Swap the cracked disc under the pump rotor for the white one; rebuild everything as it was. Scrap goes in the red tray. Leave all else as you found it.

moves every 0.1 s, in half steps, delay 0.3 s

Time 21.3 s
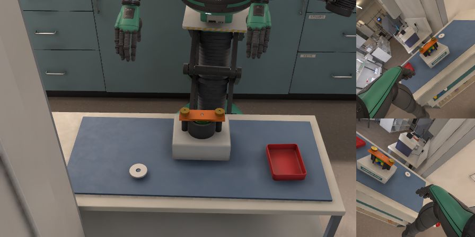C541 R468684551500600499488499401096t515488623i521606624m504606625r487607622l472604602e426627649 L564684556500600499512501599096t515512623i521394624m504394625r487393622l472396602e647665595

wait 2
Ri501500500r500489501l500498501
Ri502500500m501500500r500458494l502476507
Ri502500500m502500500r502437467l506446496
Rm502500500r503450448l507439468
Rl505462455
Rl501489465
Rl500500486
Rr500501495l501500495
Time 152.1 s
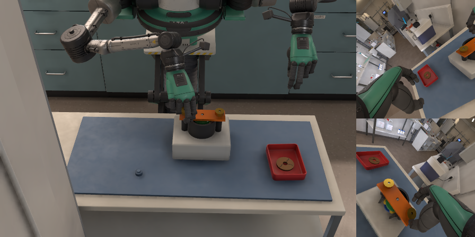C541 R511704492500600501530501405045t510513624i524573625m506573625r490540566l478539559e424676544 L590686510500600500504500600043t515482624i524425625m507424625r490460566l478461559e633659606

R422500480
R465502447t499499500m499490498
R521502446i498492500e538490481
R573500479m500499500e564488470
R575500520i500499500m500501500
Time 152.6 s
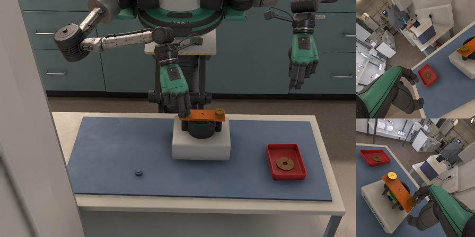C541 R502704496500600500530500405041t516521624i525578625m506574625r490540566l478539559e417677547 L591686510499600500503500600043t515482624i524425625m507424625r490460566l478461559e633659607

R532498556t506506500
R471498556t504506500
R424498521t501502500
R423500479
R465504447m498490499
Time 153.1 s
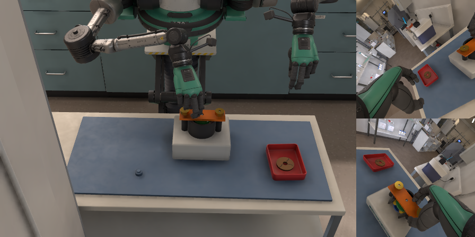C541 R513704498500600501530501405039t515520624i524573625m506573625r490540566l478539559e426676543 L591687510499600500504500600043t515482624i524425625m507424625r490460566l478461559e633659606

R521502446i498492499
R572498480i499498500m500499500e567490470
R571500513e553490479
R519498524
R468500516t504507499
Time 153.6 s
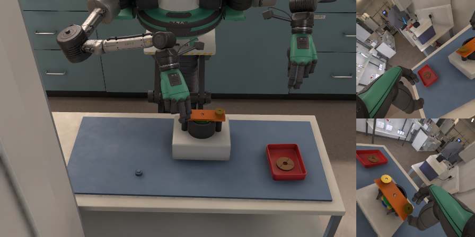C541 R506704491500600501530501405039t513519625i524573625m506573625r490540566l478539559e421677545 L590686510500600500504500600043t515482624i524425625m507424625r490460566l478461559e633659607

R463502509t501502500
hold
Rt500499500
hold
hold
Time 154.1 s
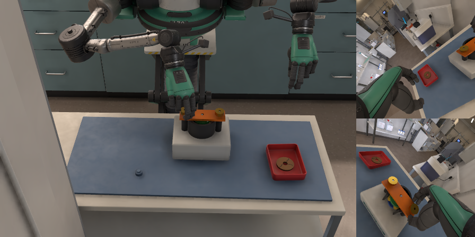C541 R508704495500600500530500405037t515521624i523573625m506573625r490540566l478539559e422677545 L591686510500600500503500600043t515482624i524425625m507424625r490460566l478461559e633659607

R512496525
R514496544
R475498523
R438500490
R455502457m499490498
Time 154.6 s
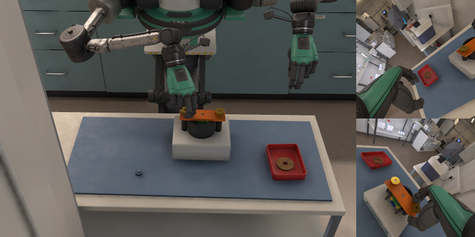C541 R510704498500600500530500405039t515520624i523573625m506575626r490540566l478539559e422677545 L591686510500600500503500600043t515482624i524425625m507424625r490460566l478461559e633659607

R503502442m499494499
R557500466i500496499m500499500e559488470
R582500507i500499500m500501500
R549498547
R491498561t505508500i500501500m500501500
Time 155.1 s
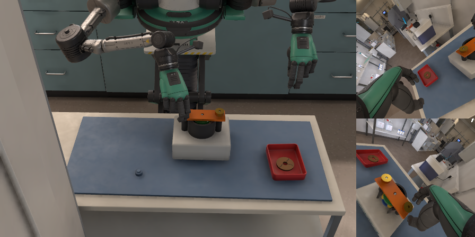C541 R505704491500600501530501405038t515520624i523573625m506572625r490540566l478539559e420677546 L590686510500600500503500600043t515482624i524425625m507424625r490460566l478461559e633659607

R434500534t501502500
R416500492
R450502454m498491499
R504502440i498492499
R560500466i499496500m500499500e560488472
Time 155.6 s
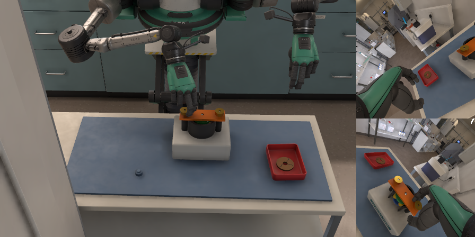C541 R507704499501600500531499405044t515521624i525577626m507582626r490540566l478539559e421677545 L591686510499600500503500600043t515482624i524425625m507424625r490460566l478461559e633659607

R582500510i500499500
R548498549
R491500561t506508500
R436500532t501503500
R416500492t500501500
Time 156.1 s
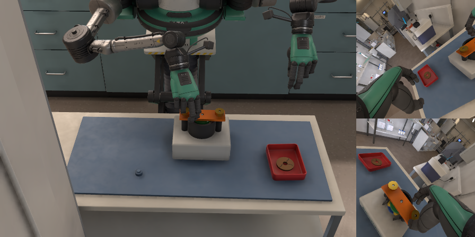C541 R513704494500600501530501405042t513516624i524573625m506573625r490540566l478539559e426676543 L591686510500600500504500600043t515482624i524425625m507424625r490460566l478461559e633659606

R450502454m498491498
R504502440m499494499e525490485
R562498468i499496500m500499500e562488470
R584500508i500499500e565492473
R549498547
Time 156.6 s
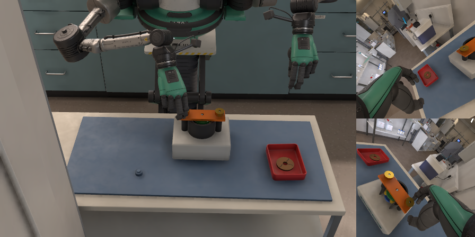C541 R503704494500600501530500405038t515521624i524574625m506573625r490540566l478539559e417678547 L591686510500600500503500600043t515482624i524425625m507424625r490460566l478461559e633659607

R491498561t506508500i500501500
R436498532t501502500
R416500492
R448504453
R504502440i498492500m499493499
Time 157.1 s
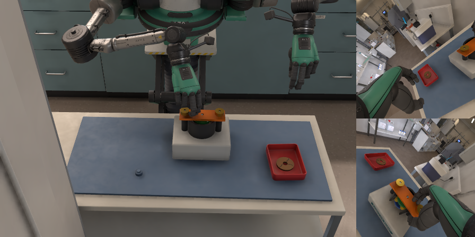C541 R511704500500600500530500405039t515521624i524573625m507576626r490540566l478539559e424677544 L591686510499600500503500600043t515482624i524425625m507424625r490460566l478461559e633659607

R560498466i499496500m500499500
R584500508i500499500e565490473
R549498547
R494498561t507508500
R437500534t502502500
